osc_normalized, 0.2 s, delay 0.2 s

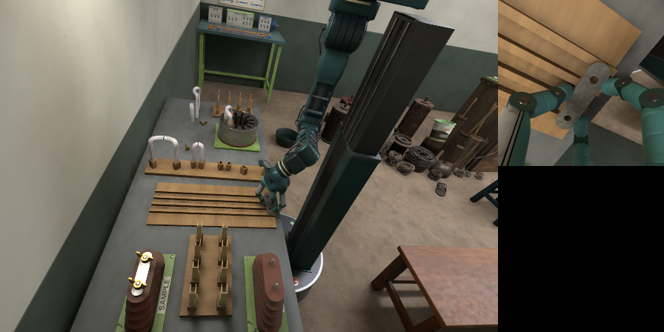R 183 223 32, 0 -1 -100, -98 -19 0, 41, tips 0 -19 154, 29 17 153, -29 17 152. Base. Camera 299 848 699, -2 -77 -64, -98 -10 16

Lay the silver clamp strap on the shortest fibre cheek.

[-0.004, 0.224, 0.184, 0.002, -0.001, -0.007, 0.65, 0.000, 0.000, 0.000, 0.000, 0.000, 0.000, 0.000, 0.000, 0.000, 0.000, 0.000, 0.000]
